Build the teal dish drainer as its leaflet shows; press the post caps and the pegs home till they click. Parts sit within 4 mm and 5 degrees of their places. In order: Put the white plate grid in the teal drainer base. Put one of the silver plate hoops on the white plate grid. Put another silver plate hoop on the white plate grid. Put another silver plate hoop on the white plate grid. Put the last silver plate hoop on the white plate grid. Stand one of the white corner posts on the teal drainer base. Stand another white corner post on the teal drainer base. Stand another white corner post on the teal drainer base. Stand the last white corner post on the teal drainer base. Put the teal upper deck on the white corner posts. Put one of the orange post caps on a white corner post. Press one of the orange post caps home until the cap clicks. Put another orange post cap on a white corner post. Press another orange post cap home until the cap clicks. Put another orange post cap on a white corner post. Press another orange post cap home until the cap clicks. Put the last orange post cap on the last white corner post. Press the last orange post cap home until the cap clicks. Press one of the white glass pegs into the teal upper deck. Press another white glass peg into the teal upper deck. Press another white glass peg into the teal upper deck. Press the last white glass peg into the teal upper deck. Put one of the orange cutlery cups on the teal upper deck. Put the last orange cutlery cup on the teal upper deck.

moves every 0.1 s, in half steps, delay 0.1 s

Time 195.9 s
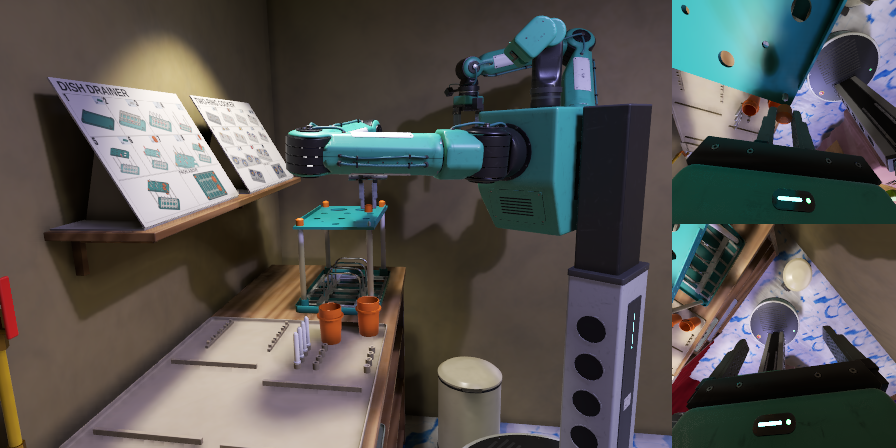C511 R612509658500600500575500566110e704439666 L523555591499598482600501498023e486510516

L502516498e500510500
Re496498503 L502508500e500504502
hold
hold
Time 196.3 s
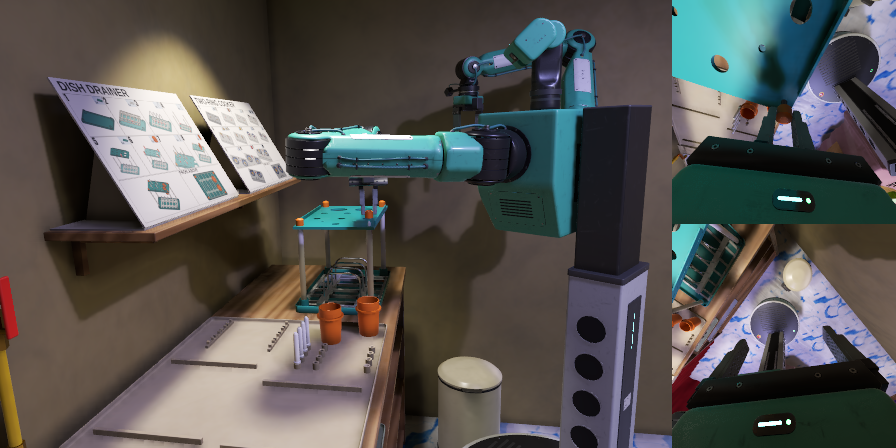C511 R612509657500600500575500566110e704439666 L523559591499598483600500498023e486511516

hold
hold
L500506498
L499516496
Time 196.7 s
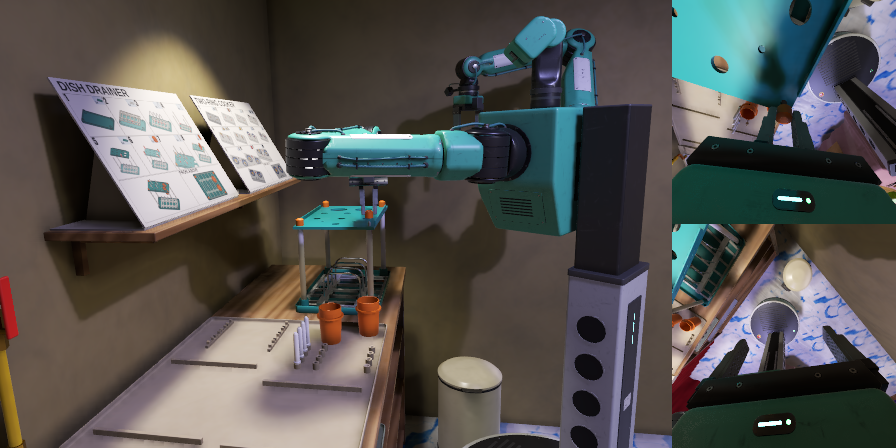C511 R612508658500600500575500566110e704439666 L523559591499598483600501498023e486511516

L499520496
L502518498
L502516500
L502514500500500500510
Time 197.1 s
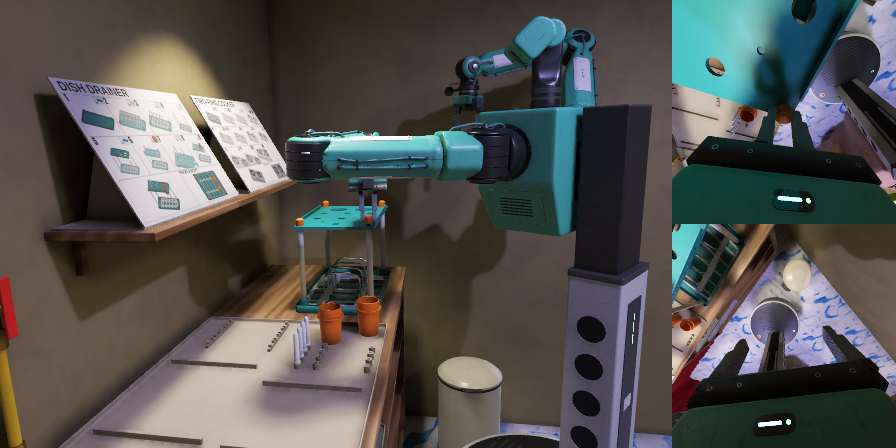C511 R611508658500600500575500566110e704439666 L523563591499598483600501498023e486513515

L502508500500500500508
L502502498
hold
hold
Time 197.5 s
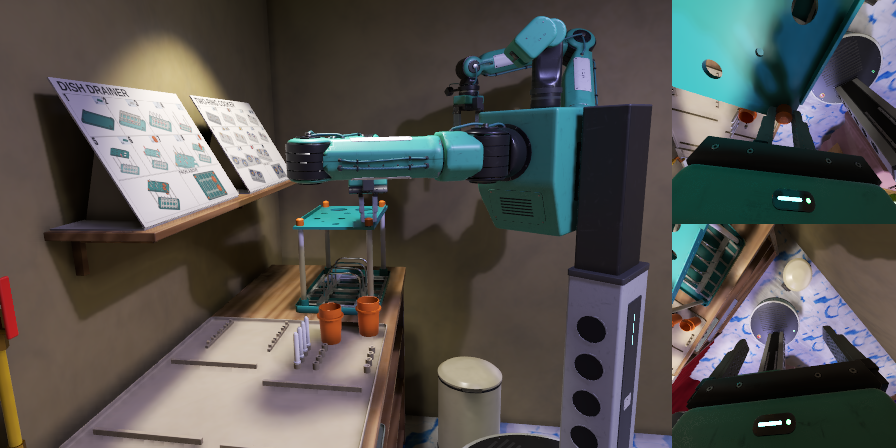C511 R612508658500600500575500566110e704438666 L523565591499598483600500498031e486514516

hold
L502496498
L502480491
L503466485
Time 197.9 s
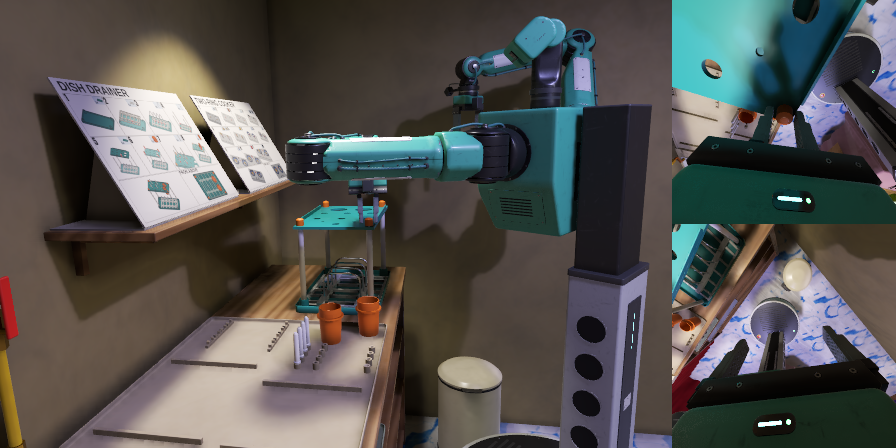C511 R611508658500600500575500566110e704439666 L523564591499598483600500498031e486514515

L502472487
hold
L502496500
L502498502500500500469
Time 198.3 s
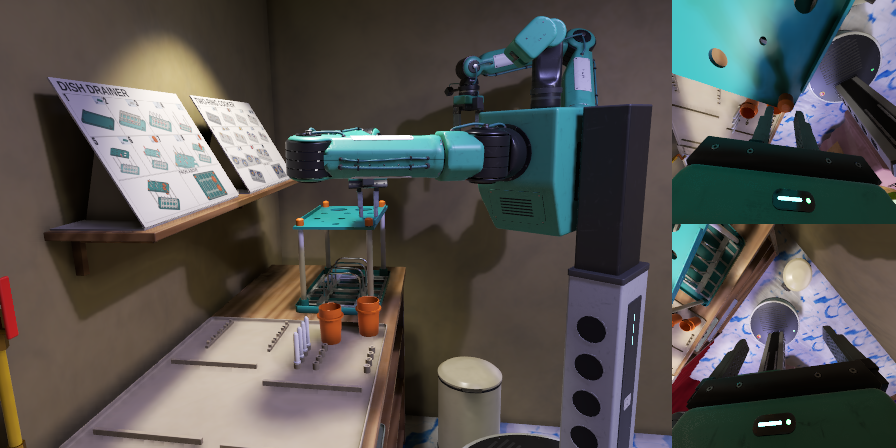C511 R612508657500600500575500566110e704439666 L523560589499598483600500498031e486513513

hold
hold
hold
hold
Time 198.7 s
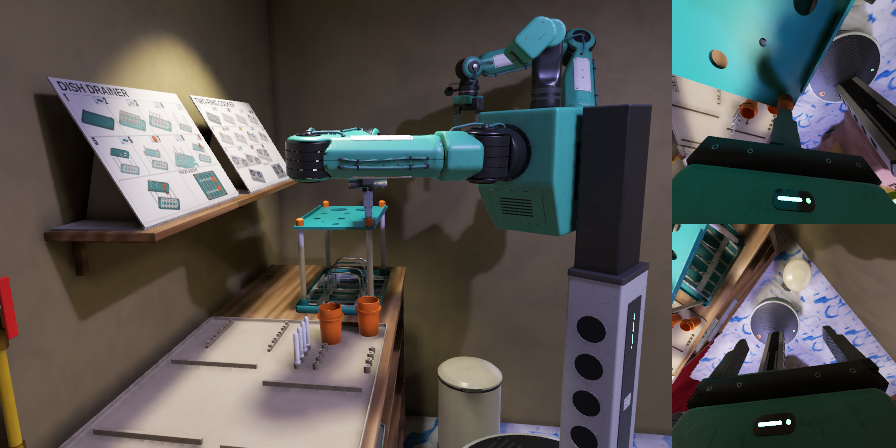C511 R612508658500600500575500566110e704439666 L523560589499598483600500498000e486512513

L502506498
L502512498
L502516500
L500522498
L500528498
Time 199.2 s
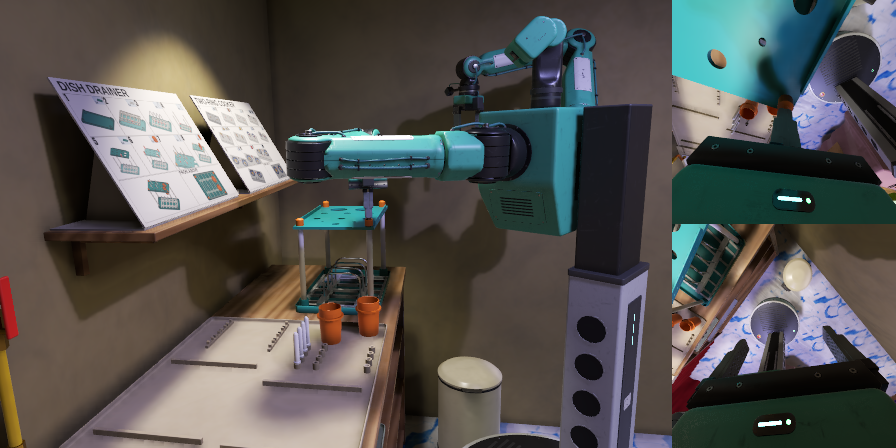C511 R612508657500600500575500566110e704438666 L523561589499599483600501498000e486513513

L497532496
L499534496
L499534494
hold
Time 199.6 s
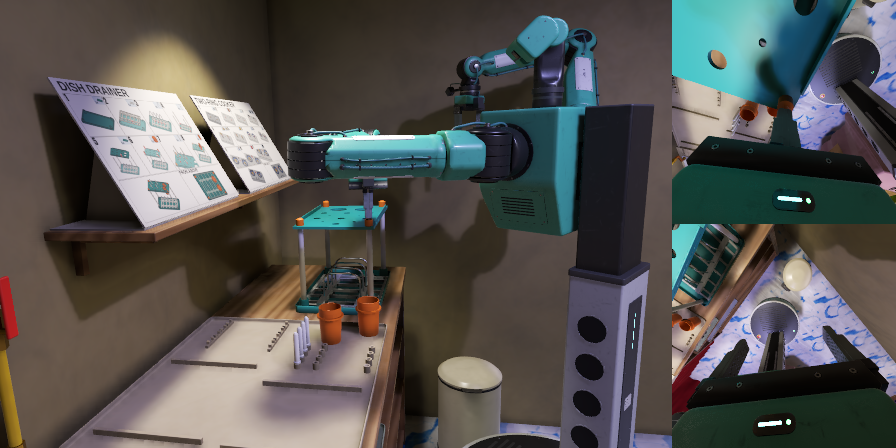C511 R612508657500600500575500566110e704438666 L523561590499599484600501498000e486513513

hold
L498514492
L498496492
L499474494
L501454496e500476500
